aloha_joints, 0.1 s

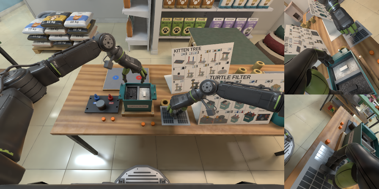R joints 73 55 -100 100 111 -45 -62, 411 -175 107, 0 0 -100, 0 100 0, 10, tips 15 33 125, 24 59 126, 7 59 126, -10 41 59, -22 40 54. L joints 77 27 -76 77 100 -67 -42, 531 40 238, 1 2 -100, -6 100 2, 68, tips 15 -6 124, 24 -87 125, 6 -89 125, -10 -40 66, -21 -39 60. Torso joints 466. Base. Head 0 52. Camera 99 -2 677, 61 0 -79, 0 -100 0
[1.350, 0.474, -1.329, 1.349, 1.741, -1.169, -0.733, 0.71, 0.015, -0.006, 0.124, 0.024, -0.087, 0.125, 0.006, -0.089, 0.125, -0.010, -0.040, 0.066, -0.021, -0.039, 0.060, 1.280, 0.961, -1.742, 1.739, 1.929, -0.787, -1.079, 0.11, 0.015, 0.033, 0.125, 0.024, 0.059, 0.126, 0.007, 0.059, 0.126, -0.010, 0.041, 0.059, -0.022, 0.040, 0.054, 0.466, 0.000, 0.000, 0.000, 0.000, 0.909]

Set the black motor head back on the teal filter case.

[1.343, 0.556, -1.331, 1.456, 1.666, -1.108, -0.547, 0.69, 0.015, -0.007, 0.124, 0.024, -0.087, 0.125, 0.006, -0.088, 0.125, -0.010, -0.040, 0.065, -0.021, -0.039, 0.059, 1.364, 0.997, -1.721, 1.805, 1.944, -0.858, -1.012, 0.00, 0.016, 0.039, 0.123, 0.023, 0.056, 0.125, 0.007, 0.055, 0.124, -0.010, 0.041, 0.060, -0.021, 0.040, 0.053, 0.466, 0.000, 0.000, 0.000, 0.000, 0.908]
